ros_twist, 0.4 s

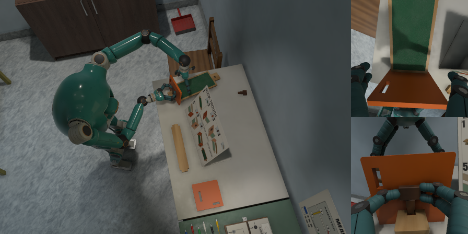R 511 232 93, 83 54 -14, 55 -84 0, 34, tips 0 -26 130, 12 26 130, -12 26 131. L 568 269 134, -7 -4 -100, 55 -83 -1, 126, tips 0 87 138, 12 -85 140, -12 -84 140. Base. Camera 743 -775 1827, -10 42 -90, 99 12 -6

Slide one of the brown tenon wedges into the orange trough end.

right_twist: {linear: {x: -0.004, y: -0.002, z: -0.013}, angular: {x: 0.00, y: -0.02, z: 0.00}}
right_gripper: {position: 0.020}
right_thumb: {thumb_x: 0.000, thumb_y: 0.000, thumb_z: 0.000}
right_index: {index_x: 0.000, index_y: 0.000, index_z: 0.000}
right_middle: {middle_x: 0.000, middle_y: 0.000, middle_z: 0.000}
left_twist: {linear: {x: 0.000, y: 0.000, z: 0.000}, angular: {x: 0.00, y: 0.00, z: 0.00}}
left_gripper: {position: 0.126}
left_thumb: {thumb_x: 0.000, thumb_y: 0.000, thumb_z: 0.000}
left_index: {index_x: 0.000, index_y: 0.000, index_z: 0.000}
left_middle: {middle_x: 0.000, middle_y: 0.000, middle_z: 0.000}
cmd_vel: {linear: {x: 0.000, y: 0.000}, angular: {z: 0.000}}
